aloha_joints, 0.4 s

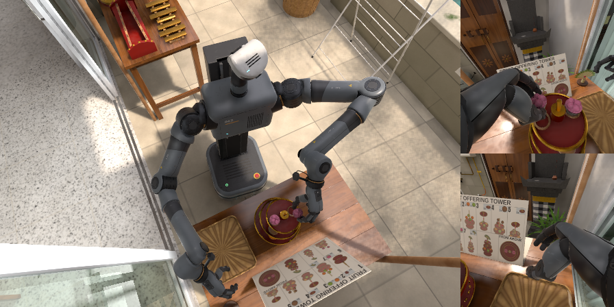R joints 38 46 -16 84 73 -64 26, 699 -236 223, -5 57 -82, 100 8 0, 48, tips 17 14 123, 26 79 124, 6 80 124, -13 40 66. L joints 90 86 -85 137 58 -50 108, 544 88 337, 9 -48 -87, -98 -18 -1, 30, tips 17 -24 123, 26 -71 124, 6 -71 124, -13 -42 57. Torso joints 625. Base. Camera 616 -182 1335, -36 8 -93, 29 96 -3
[1.569, 1.506, -1.487, 2.394, 1.005, -0.866, 1.881, 0.31, 0.017, -0.024, 0.123, 0.026, -0.071, 0.124, 0.006, -0.071, 0.124, -0.013, -0.042, 0.057, 0.661, 0.800, -0.288, 1.473, 1.266, -1.118, 0.453, 0.50, 0.017, 0.014, 0.123, 0.026, 0.079, 0.124, 0.006, 0.080, 0.124, -0.013, 0.040, 0.066, 0.625, 0.000, 0.000, 0.000]

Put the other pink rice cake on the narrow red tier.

[1.557, 1.547, -1.481, 2.463, 0.982, -0.900, 1.927, 0.16, 0.017, -0.030, 0.122, 0.026, -0.067, 0.124, 0.006, -0.068, 0.124, -0.013, -0.042, 0.057, 0.661, 0.801, -0.288, 1.475, 1.264, -1.118, 0.454, 0.50, 0.017, 0.014, 0.123, 0.027, 0.079, 0.124, 0.006, 0.080, 0.124, -0.013, 0.040, 0.066, 0.625, 0.000, 0.000, 0.000]
